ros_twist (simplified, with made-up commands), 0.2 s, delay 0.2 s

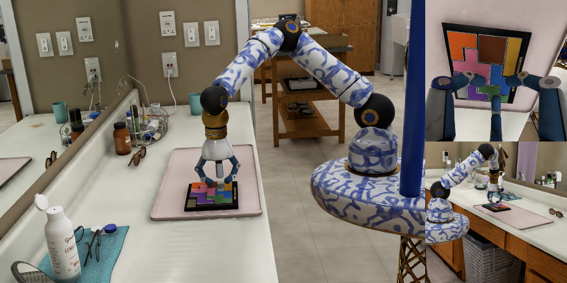R 423 297 43, 2 -1 -100, -100 -2 -2, 38, tips 0 -27 132, 23 13 132, -23 13 132. Base. Camera -143 1350 591, 45 -83 -33, -89 -46 -7

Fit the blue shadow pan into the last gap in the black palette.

twist: {linear: {x: -0.009, y: -0.009, z: 0.109}, angular: {x: 0.35, y: -0.45, z: 0.00}}
gripper: {position: 0.047}
thumb: {thumb_x: 0.000, thumb_y: -0.010, thumb_z: 0.007}
index: {index_x: 0.010, index_y: 0.007, index_z: 0.008}
middle: {middle_x: -0.011, middle_y: 0.007, middle_z: 0.008}
cmd_vel: {linear: {x: 0.000, y: 0.000}, angular: {z: 0.00}}
